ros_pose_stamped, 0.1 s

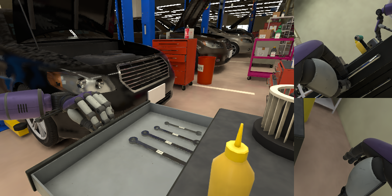R 721 -634 801, 0 0 -100, 100 0 0, 168, tips 26 -18 216, 37 182 218, 7 183 219, -22 184 213, -49 181 180. L 537 407 664, 52 -64 -56, -35 44 -83, 0, tips 27 -69 217, 37 -92 219, 8 -92 218, -22 -96 213, -48 -92 192. Camera 568 -175 1014, 26 89 -37, 96 -29 -3
right_pose: {position: {x: 0.7212, y: -0.6345, z: 0.8010}, orientation: {x: -0.707, y: -0.708, z: 0.002, w: 0.000}}
right_gripper: {position: 0.1680}
right_thumb: {thumb_x: 0.0261, thumb_y: -0.0185, thumb_z: 0.2162}
right_index: {index_x: 0.0369, index_y: 0.1823, index_z: 0.2183}
right_middle: {middle_x: 0.0069, middle_y: 0.1831, middle_z: 0.2193}
right_ring: {ring_x: -0.0219, ring_y: 0.1838, ring_z: 0.2128}
right_little: {little_x: -0.0491, little_y: 0.1807, little_z: 0.1800}
left_pose: {position: {x: 0.5372, y: 0.4069, z: 0.6640}, orientation: {x: -0.291, y: 0.835, z: -0.439, w: 0.159}}
left_gripper: {position: 0.0000}
left_thumb: {thumb_x: 0.0266, thumb_y: -0.0690, thumb_z: 0.2165}
left_index: {index_x: 0.0368, index_y: -0.0916, index_z: 0.2188}
left_middle: {middle_x: 0.0077, middle_y: -0.0918, middle_z: 0.2181}
left_ring: {ring_x: -0.0217, ring_y: -0.0956, ring_z: 0.2127}
left_little: {little_x: -0.0483, little_y: -0.0916, little_z: 0.1915}

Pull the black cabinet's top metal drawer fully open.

right_pose: {position: {x: 0.7212, y: -0.6346, z: 0.8008}, orientation: {x: -0.707, y: -0.707, z: 0.001, w: 0.000}}
left_pose: {position: {x: 0.5295, y: 0.4156, z: 0.6650}, orientation: {x: -0.292, y: 0.837, z: -0.436, w: 0.153}}
left_thumb: {thumb_x: 0.0294, thumb_y: -0.0970, thumb_z: 0.2054}
left_index: {index_x: 0.0355, index_y: -0.0756, index_z: 0.2124}
left_middle: {middle_x: 0.0079, middle_y: -0.0870, middle_z: 0.2159}
left_ring: {ring_x: -0.0209, ring_y: -0.0896, ring_z: 0.2101}
left_little: {little_x: -0.0483, little_y: -0.0915, little_z: 0.1915}
